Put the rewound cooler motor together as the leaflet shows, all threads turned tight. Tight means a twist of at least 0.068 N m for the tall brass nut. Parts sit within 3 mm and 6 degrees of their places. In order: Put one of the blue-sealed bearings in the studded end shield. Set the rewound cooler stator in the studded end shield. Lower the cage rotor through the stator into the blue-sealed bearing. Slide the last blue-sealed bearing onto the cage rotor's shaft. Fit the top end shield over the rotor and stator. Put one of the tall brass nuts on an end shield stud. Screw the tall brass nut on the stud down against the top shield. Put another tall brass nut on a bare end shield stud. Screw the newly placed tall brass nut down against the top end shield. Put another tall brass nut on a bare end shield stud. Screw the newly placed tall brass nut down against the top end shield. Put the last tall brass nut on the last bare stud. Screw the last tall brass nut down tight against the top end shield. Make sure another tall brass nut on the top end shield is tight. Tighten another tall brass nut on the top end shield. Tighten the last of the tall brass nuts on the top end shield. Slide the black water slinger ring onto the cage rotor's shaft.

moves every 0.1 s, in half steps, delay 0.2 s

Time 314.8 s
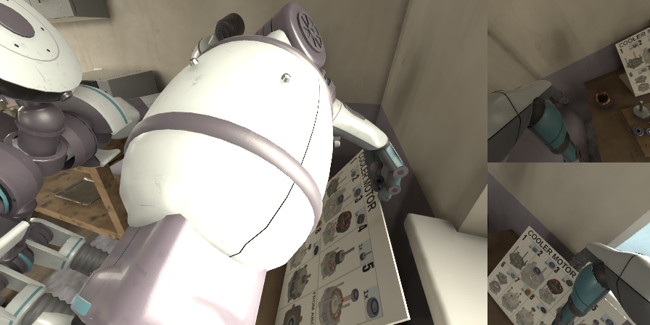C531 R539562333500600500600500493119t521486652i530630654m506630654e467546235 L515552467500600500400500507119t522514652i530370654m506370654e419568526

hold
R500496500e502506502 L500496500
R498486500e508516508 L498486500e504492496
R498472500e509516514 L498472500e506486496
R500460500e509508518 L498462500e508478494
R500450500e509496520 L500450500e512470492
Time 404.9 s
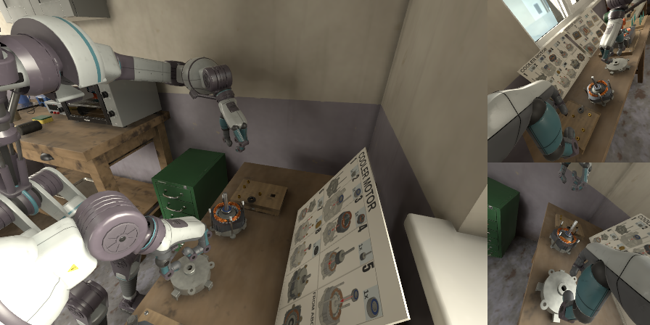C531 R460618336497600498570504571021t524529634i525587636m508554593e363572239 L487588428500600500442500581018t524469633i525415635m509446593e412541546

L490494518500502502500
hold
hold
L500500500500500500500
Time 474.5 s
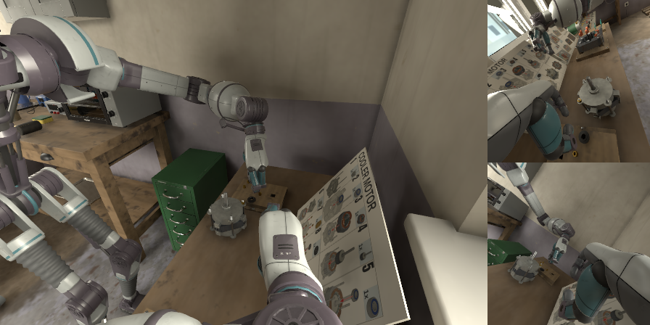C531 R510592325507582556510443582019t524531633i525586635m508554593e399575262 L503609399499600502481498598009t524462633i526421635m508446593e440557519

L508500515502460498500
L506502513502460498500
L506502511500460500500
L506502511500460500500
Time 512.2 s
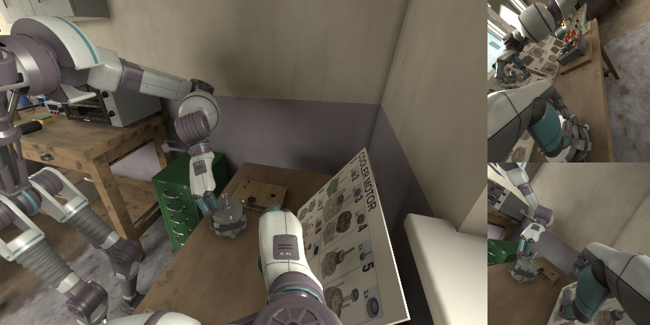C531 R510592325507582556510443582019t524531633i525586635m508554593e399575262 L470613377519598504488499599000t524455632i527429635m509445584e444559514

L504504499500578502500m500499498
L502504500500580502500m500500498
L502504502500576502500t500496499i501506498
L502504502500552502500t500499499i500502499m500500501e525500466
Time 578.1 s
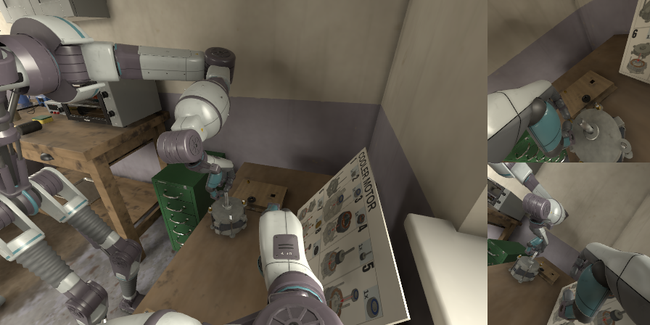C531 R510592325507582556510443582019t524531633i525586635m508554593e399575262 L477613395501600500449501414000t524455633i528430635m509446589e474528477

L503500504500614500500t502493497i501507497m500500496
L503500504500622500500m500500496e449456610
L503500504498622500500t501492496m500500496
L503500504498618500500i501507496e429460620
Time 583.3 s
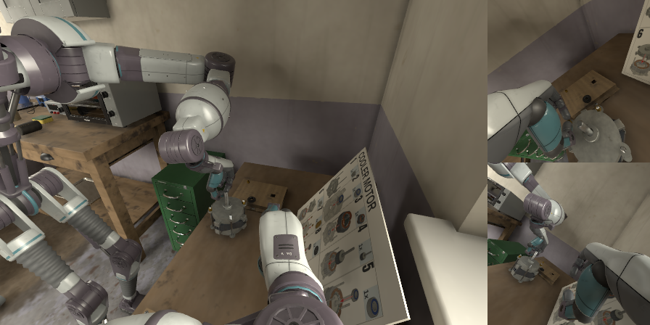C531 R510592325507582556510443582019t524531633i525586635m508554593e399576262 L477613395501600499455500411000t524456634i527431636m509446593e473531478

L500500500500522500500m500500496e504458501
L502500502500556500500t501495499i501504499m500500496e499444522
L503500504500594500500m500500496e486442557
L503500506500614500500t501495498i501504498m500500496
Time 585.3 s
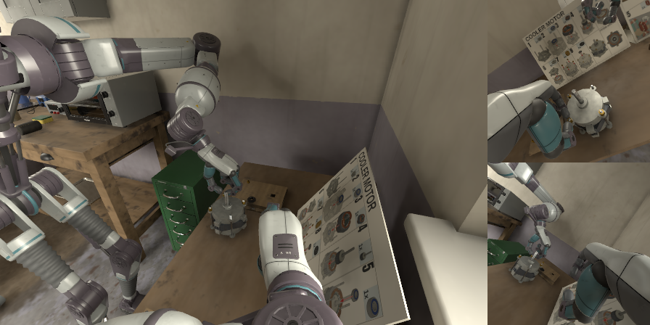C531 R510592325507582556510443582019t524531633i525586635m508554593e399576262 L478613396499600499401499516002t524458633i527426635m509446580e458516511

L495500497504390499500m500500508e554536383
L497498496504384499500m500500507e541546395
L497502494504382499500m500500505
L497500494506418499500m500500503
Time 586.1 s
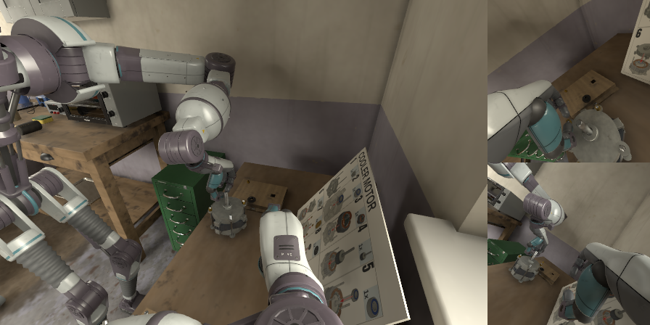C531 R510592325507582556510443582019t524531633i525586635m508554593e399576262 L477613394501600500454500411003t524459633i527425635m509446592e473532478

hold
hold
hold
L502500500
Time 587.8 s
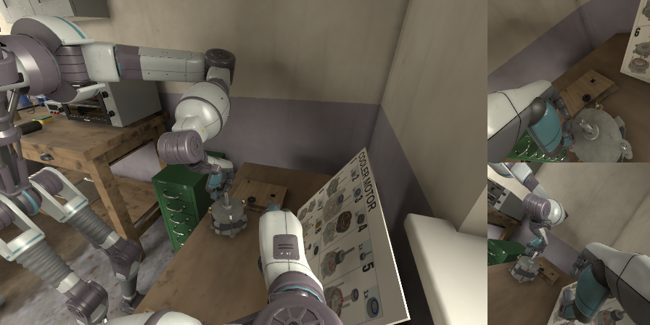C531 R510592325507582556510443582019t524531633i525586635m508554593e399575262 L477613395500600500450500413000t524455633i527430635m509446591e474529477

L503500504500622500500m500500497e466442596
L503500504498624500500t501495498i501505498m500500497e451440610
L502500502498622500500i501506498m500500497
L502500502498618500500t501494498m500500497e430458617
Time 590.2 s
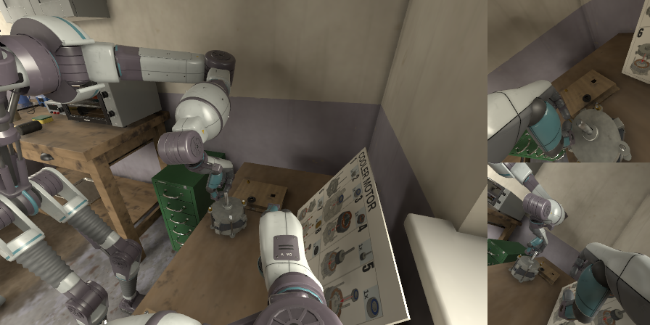C531 R510592325507582556510443582019t524531633i525586635m508554593e399575262 L477613395501600499456500410000t524456633i527430636m509446593e473530478

L500500500500532500500t500496499i500503499
L502500502500568500500i501504498m500500496e491464538
L503500504500602500500t500496499i501505498m500500496
L503500504500614500500t501496498i501506497m500500496
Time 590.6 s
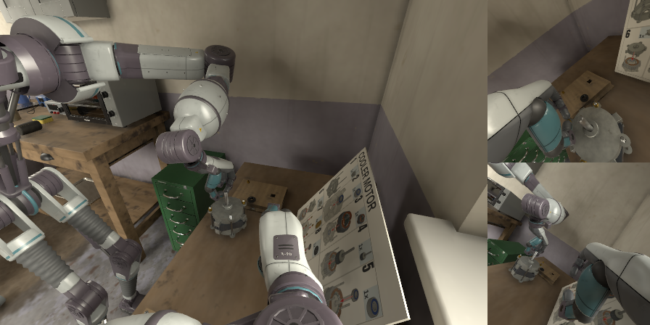C531 R510592325507582556510443582019t524531633i525586635m508554593e399575262 L477613395501600500442500419000t524455632i527430636m509446589e474526478

L501500504498612500500t501495498m500500496
L503500504498612500500t501494498i501506497m500500497e442462618
L503500504496614501500i501507497m500499497
L503500504496612501500e429460609
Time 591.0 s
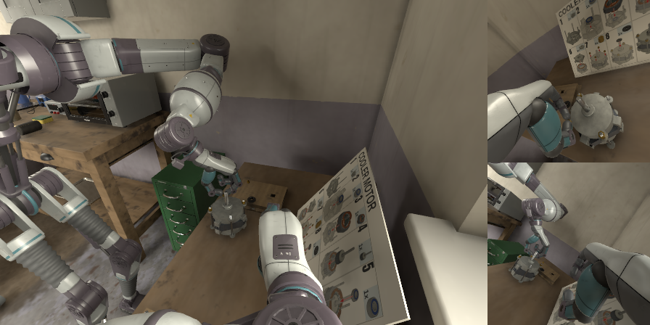C531 R510592325507582556510443582019t524531633i525586635m508554593e399575262 L478613395500600501404500474000t524455633i527430636m509446584e468518493

L502502502496610501500t500493497i501508496m500499497
L502502502496598501500t500495498i501506497m500500498e454458557
L502500502496562503500t500499499i500502499m500500501
L503500504498522502500t500501500i500500499e486498516
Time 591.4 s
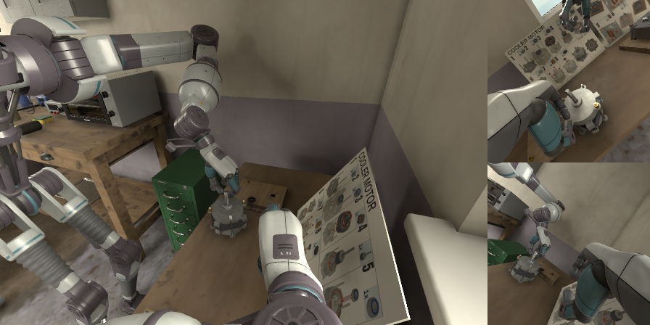C531 R510592325507582556510443582019t524531633i525586635m508554593e399575262 L479613395501600501419500558000t524454633i527430636m509444580e456509513

L501502504498488500500i500499500
L499502504498464500500t500502500
L496502503498432500500i500498500e522534472
L496502501500406502500t500504500i499497500
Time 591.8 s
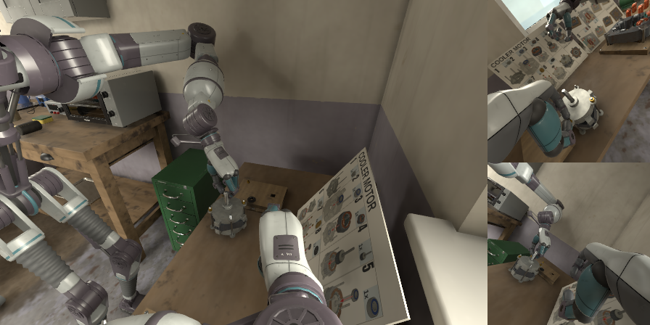C531 R510592325507582556510443582019t524531633i525586635m508554593e399575262 L479613395500600500426500567000t524455633i527428635m509445582e453507517

L496502499500388500500t500503500i499497500e562544412
L495502497502380500500i499497500m500501501e573544388
L495502497502376498500i500499500m500501506
L497500494504374499500t500499500i500501499m500501511e560558374
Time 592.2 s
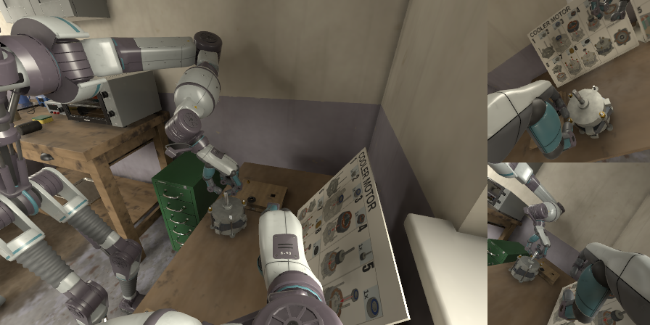C531 R510592325507582556510443582019t524531633i525586635m508554593e399576262 L478613396499600499402499518003t524458633i527425636m509445582e459515509

L495502495504372499500t500495501i501505500e547562382
L497500494506374499500t500495500i501505500e534562398
L495502497506408501500t500496500i501505500
L499500496504456501500t500501500i500505500
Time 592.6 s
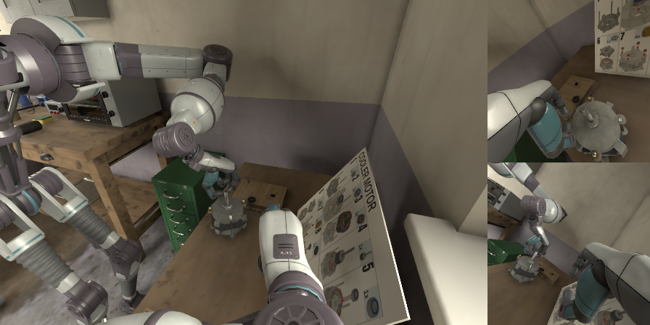C531 R510592325507582556510443582019t524531633i525586635m508554593e399575262 L477613395500600498430499428000t524456633i527427636m509446592e471526487

L500500500502488500500t501500499i500502499
Lt501498498i501503497m500500497
Li501502498m500500496
L502502498502508500500t500496499i500503499m500501496e505482495
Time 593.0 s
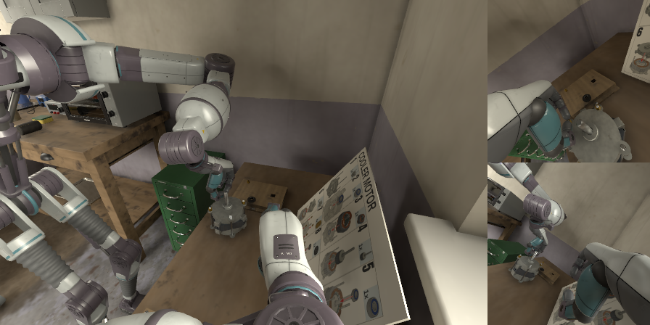C531 R510592325507582556510443582019t524531633i525586635m508554593e399575262 L477613395500600499455500411000t524456633i527430636m509446593e473533479

L502502500500522500500t500496499m500500496e508458497
L502500502500556500500t501495499i501504499m500500496e502438516
L503502504500594500500i501505498
L503502504500614500500m500499497
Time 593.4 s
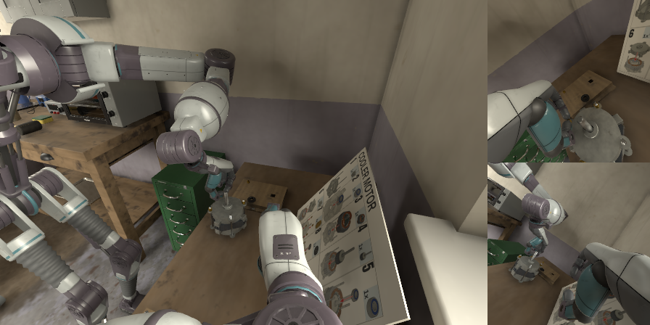C531 R510592325507582556510443582019t524531633i525586635m508554593e399575262 L477613395501600500445500416000t523455633i527430635m509446587e473529478

L503502504498614500500t502495498m500499497
L505502503498612502500e446460611
L502502502498614500500t501494497i501506497m500500498
L502502502498614500500e431462609
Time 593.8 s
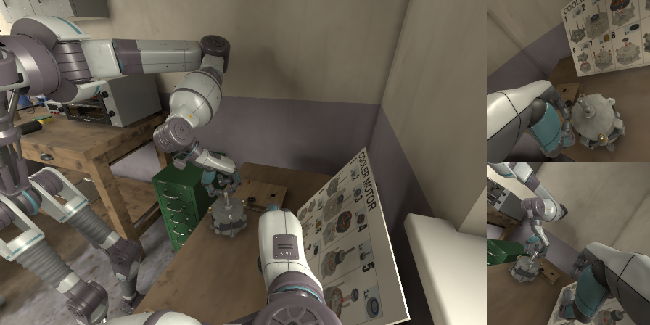C531 R510592325507582556510443582019t524531633i525586635m508554593e399575262 L478613395500600500403500477000t524455633i527430635m509445583e469519492

L502502502498610500500t501492496i501507497m500499497
L502502502496604501500t501494497i501507497e449456564
L502502502496574501500t500497499i500503499m500500499
L501502504496534503500t500501500i501500500m500501502e481490523
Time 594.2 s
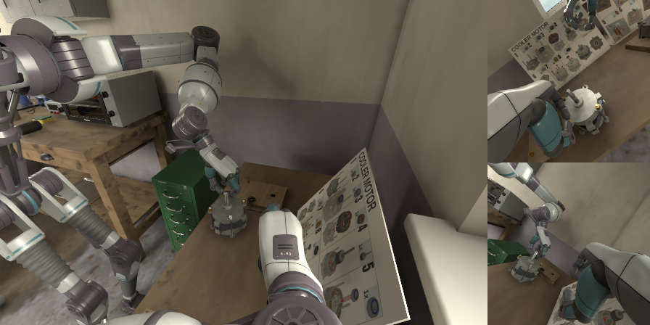C531 R510592325507582556510443582019t524531633i525586635m508554593e399576262 L479613395500600501415500553000t524454633i527430635m509444581e457510512

L500502502498498502500i500499500e488524518
L499502504498474500500t500502500i500499500e494538511
L496502503500444500500t500502500i499498500
L496502503500412500500t500503500i499497500e534544459
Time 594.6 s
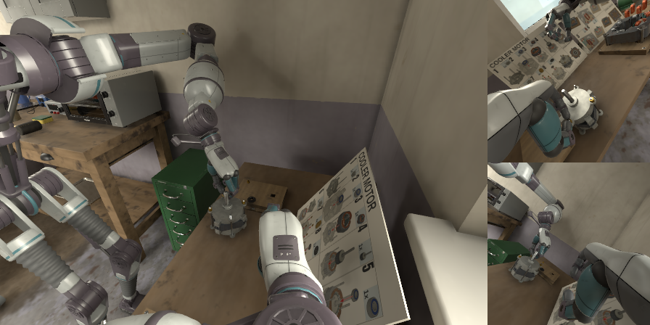C531 R510592325507582556510443582019t524531633i525586635m508554593e399575262 L479613395500600500429500570000t524455633i528429635m509445582e453508517

L496502499500392500500
L497500496500382498500i500498500e570544397
L495500497502382500500m500500504e571542380
L497500496504388499500m500500507e565532375
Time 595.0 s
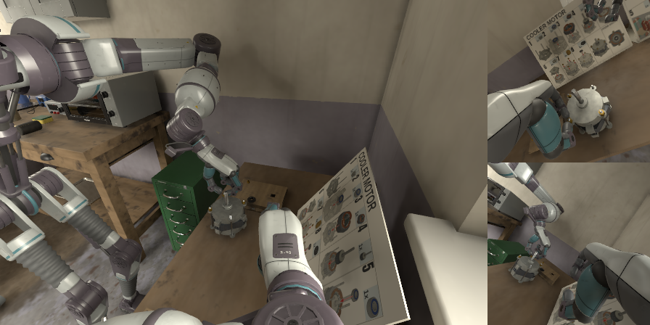C531 R510592325507582556510443582019t524531633i525586635m508554593e399575262 L478614396499600498401499514002t523458633i527426635m509445582e458517511

L495500497504390499500t501498500i500501500m500500510e552536383
L497500494504384499500t500495500i500505500
L497500494504386499500t500495500e527558411
L497500496506422501500t500496500i500505500e518532441
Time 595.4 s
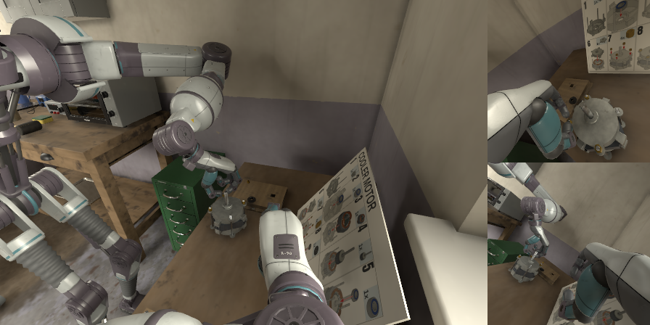C531 R510592325507582556510443582019t524531633i525586635m508554593e399575262 L477613395500600498421499439001t524457633i527425635m509446591e470524489

L500500498504466501500t501502500i500500501e511498466
Lt501499499i500502499m500500499e508482483
L500502500502502500500i501503498m500500496e506478489
L500500500502514500500t501497499i501504498e504480497
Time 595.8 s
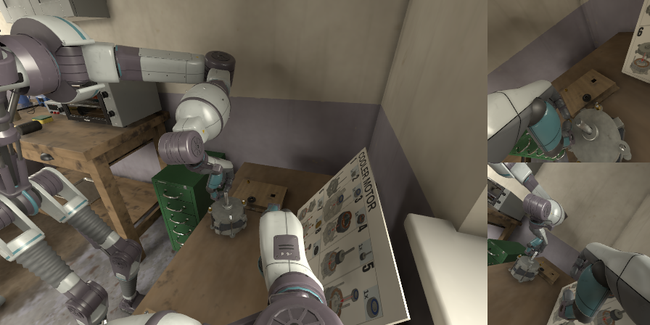C531 R510592325507582556510443582019t524531633i525586635m508554593e399575262 L477613394500600499456500410000t524455633i527429636m509445593e473531478

L500500500500532500500t500497499m500500496
L502502502500568500500i500503499m500500496e492466540
L503502504500602500500t500496499m500500496
L503500506500616500500i501505498m500500496
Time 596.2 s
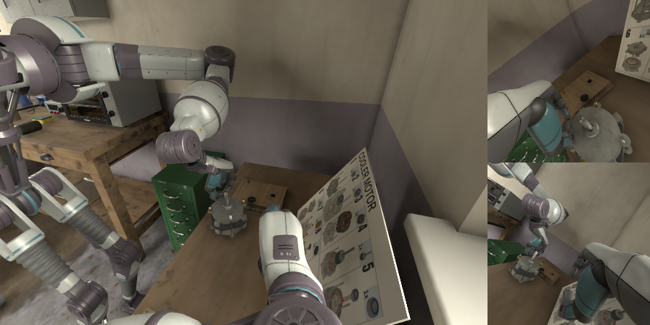C531 R510592325507582556510443582019t524531633i525586635m508554593e399575262 L477613395501600500442500418000t524455633i527429635m509445588e474527478

L503500506498614500500t501495498m500500496
L503500504498612500500t501495498i501506497m500500496e442462616
L504500501498614500500t501494498i501506497m500500497e434458617
L504502501496614501500i501507497m500499498e431458605
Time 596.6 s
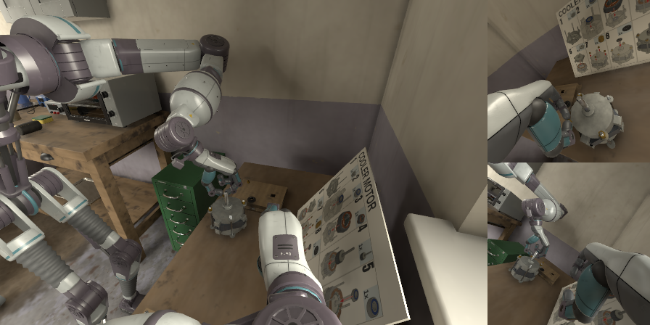C531 R510592325507582556510443582019t524531633i525586635m508554593e399575262 L478613395500600501401500483000t524454633i527430635m509445583e468518494

L502502502496610501500t501493497m500499498
L502502502496598501500t500495498i501505497m500500499
L502500502496562501500t500499499i500502499m500501500
Lt500501500i500501500m500501501e485498518
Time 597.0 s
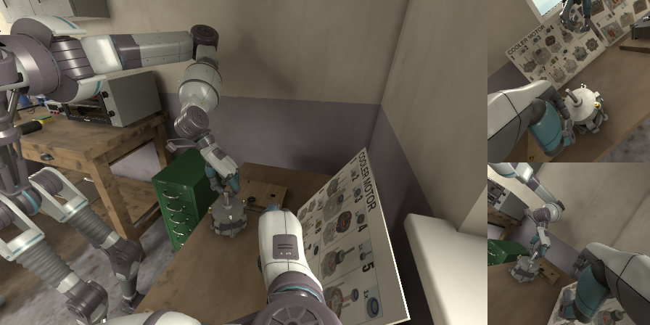C531 R510592325507582556510443582019t524531633i525586635m508554593e399575262 L479613395501600501418500558000t524454633i527429636m509444580e456509513

L500500502498490502500t500502500i500499500e492526511
L498502502498466502500t500502500
L496502503500432500500t500502500i500498500e521540477
L496502501500406500500t500503500i500497500
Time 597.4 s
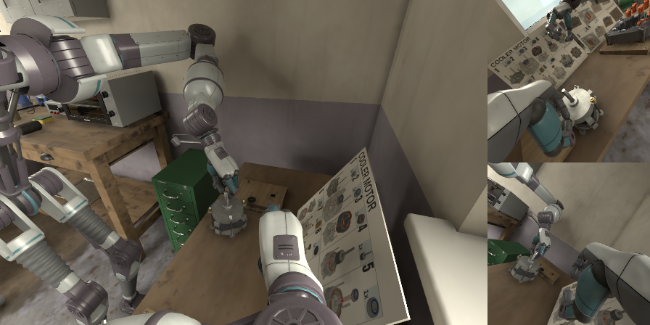C531 R510592325507582556510443582019t524531633i525586635m508554593e399575262 L479613395500600500426500567000t524455633i527429636m509445580e452508518

L495500497500390498500e560548414
L495500497502382498500e571546391
L495498497504382497500m500501506e573536376
L497500496504388499500m500500507e563530376
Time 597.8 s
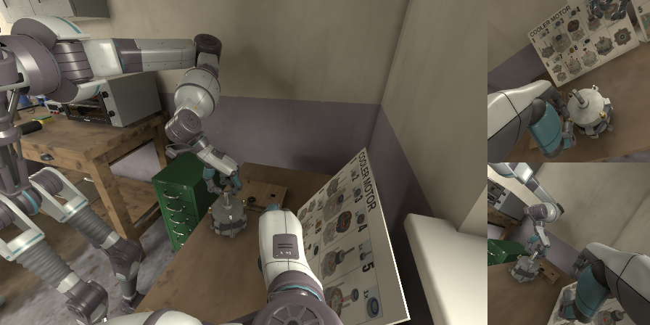C531 R510592325507582556510443582019t524531633i525586635m508554593e399575262 L478614396499600498402499518002t524457633i527426635m509445580e459517510

L497500496504390499500m500500508
L497500494504384499500t500501501m500500507e534556402
L495500495504394501500
L499500494504438501500
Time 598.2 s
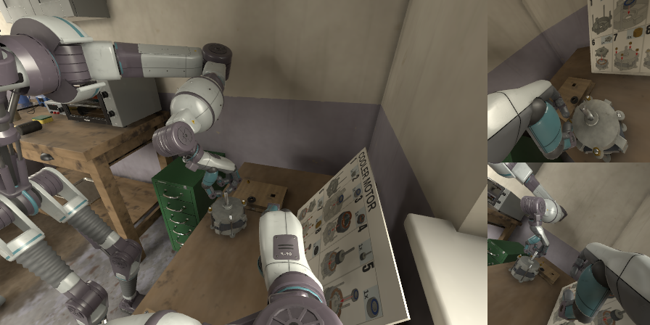C531 R510592325507582556510443582019t524531633i525586635m508554593e399575262 L477613395500600498418499442002t524458633i527425635m509446587e470525488

L500500498504478499500
hold
hold
L500500500500498502500t500497500i500503500m499500501e505484493
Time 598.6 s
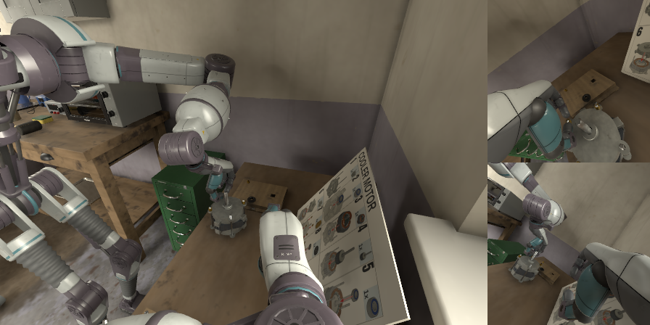C531 R510592325507582556510443582019t524531633i525586635m508554593e399575262 L477613394501600500455500411003t524459634i527425635m509446592e473533478

L498498500t500494500i500505500e505480493
Li500505500e503484495
Lt500496500i501505500
Lt500501500i500501500
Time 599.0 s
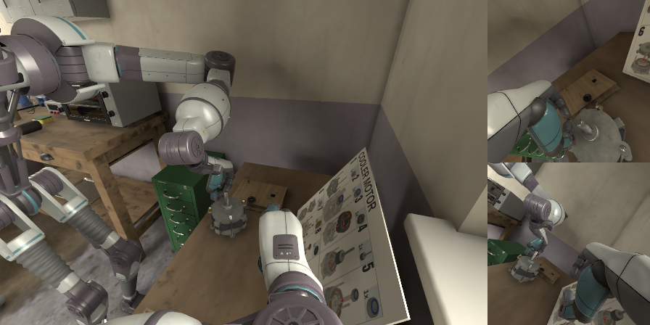C531 R510592325507582556510443582019t524531633i525586635m508554593e399575262 L477613395500600500456500410000t524455634i527429636m508446593e473531477

L500502502500502500500t500498498i500503498m500499499
L500502500500514500500i500503498m501500497
L502500500500532500500t501496498i501504498m501500496
L502500502500568500500m500500496e493462535
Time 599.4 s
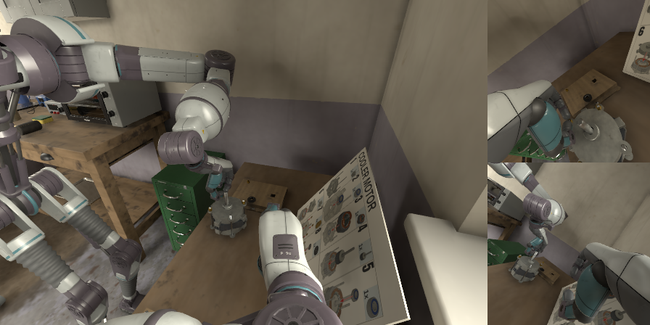C531 R510592325507582556510443582019t524531633i525586635m508554593e399575262 L476613395500600500455500411000t524455633i527430635m508446592e474530477

L503500504500602500500m500500497
L503500504500622500500t501496498m500500497e467438592
L503500504498626500500t501495498i501505498m500500497
L502500502498622500500e439448620
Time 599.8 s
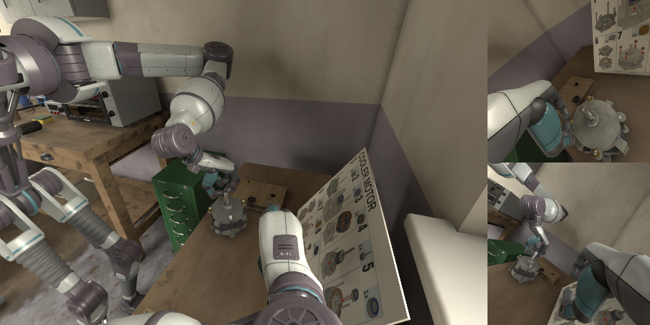C531 R510592325507582556510443582019t524531633i525586635m508554593e399576262 L477613395500600501415501447000t524454633i527430635m509446587e472524484

L502500502498618500500t501494497i501506497m500500497
L502500502498612502500e432458603
L500502502496608503500t501493497i501507497m500500497e441454579
L500500502496588501500t500496498i500504498m500500499
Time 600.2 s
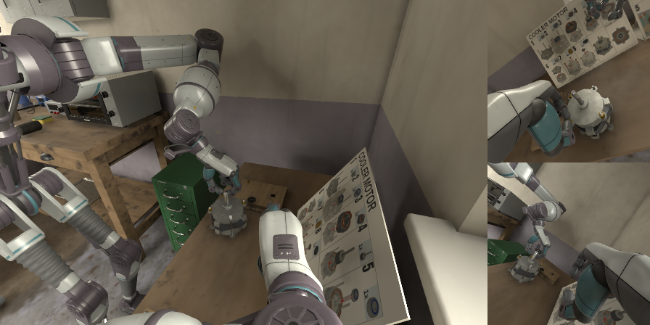C531 R510592325507582556510443582019t524531633i525586635m508554593e399576262 L478613395501600502404500529000t524454633i527430635m509446584e461513506

L500500502496548501500t501500500i500501500m500500501e476488528
L500502502496510503500t500501500i501500500m500500502e486516516
L498502502498482502500t500502500
L496502503498456502500t500503500i500499499
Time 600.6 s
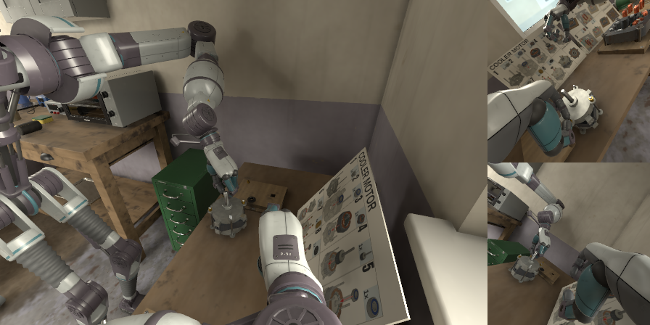C531 R510592325507582556510443582019t524531633i525586635m508554593e399575262 L479613395501600501430500572000t524453633i527429636m509446583e453506516

L496502501500424500500
L496502501500398500500t500504500i499497499e549550434
L496502499500384500500i500497500
L497502496502380500500t500502500i500497500m500500501e572546384
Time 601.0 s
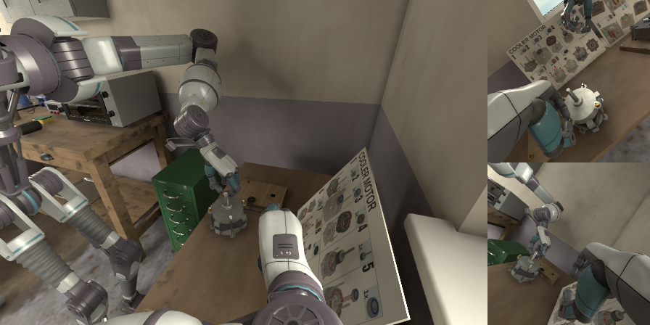C531 R510592325507582556510443582019t524531633i525586635m508554593e399575262 L478613396500600500413500550000t524456633i527427636m509446584e454513516

L497502496504382499500i500499500m500500505e571534374
L497500496504388499500t500499500m500500509e559528378
L495500497504386499500t500495500i500504500
L495502497504380499500i500505500e531562407
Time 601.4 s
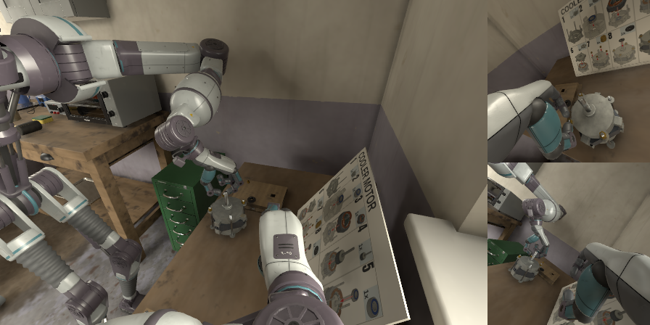C531 R510592325507582556510443582019t524531633i525586635m508554593e399575262 L477613395499600499404499472003t524459633i527424635m509446586e467521496

L497502496504404499500t500496500i500505500e520546430
L499500496504448499500t500501500i500505500e512512458
Li500505500e509486476
L498500502502498502500t500500499i500501499
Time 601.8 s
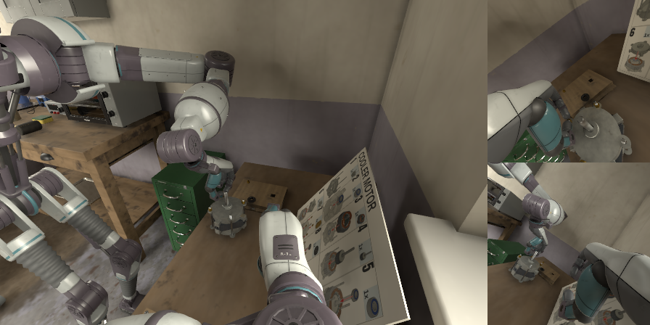C531 R510592325507582556510443582019t524531633i525586635m508554593e399576262 L477613395500600499453499412000t524455633i527429635m509446593e473531480

L498502500502510502500t501497499i501502498m500500497e505480495
L500500500502522502500m500500496
L502500502500552500500t501495499i501503499m500501496
L503500504498590500500t500495498i500504498m500500496e484454553
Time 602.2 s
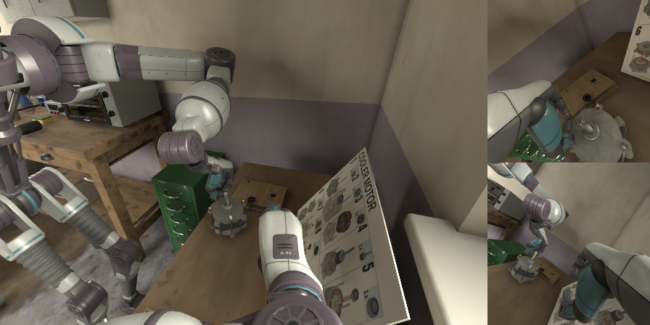C531 R510592325507582556510443582019t524531633i525586635m508554593e399576262 L476613395500600500451500413000t524456633i528430635m509446591e474528477

L503500504498612500500i500505498m500500496e470456583
L503500504500614500500t501494497i501506497m500500496
L503500504498612500500m500500496e447464609
L503500504498612500500t501493497i501507497m500500497
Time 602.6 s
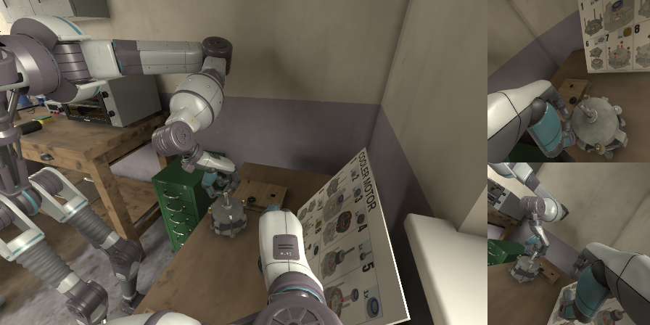C531 R510592325507582556510443582019t524531633i525586635m508554593e399575262 L477613395500600501414500449000t524455633i527430635m509446587e471520486

L502500502496614501500m500499497e430460613
L502500502496610501500
L500500502496606501500m500499498e445456569
L500500500496576501500t500498499i501503499m500501500
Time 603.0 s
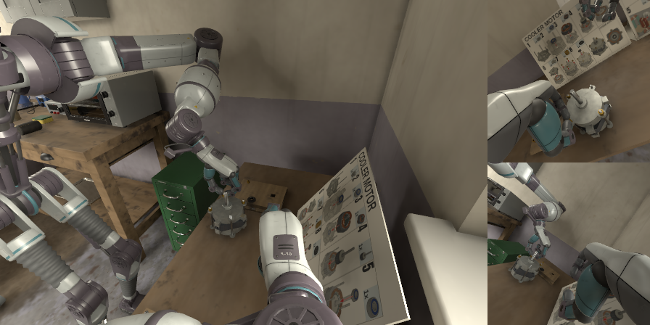C531 R510592325507582556510443582019t524531633i525586635m508554593e399576262 L478613395500600502406500535000t525454633i527430636m509445582e460512507

L500500502496538501500t500501500i500501500m500501501e481488521
L500502502496500503500i500500499
L498502502498476502500t500502500i500499499m500500501
L498502502500446502500t500502500
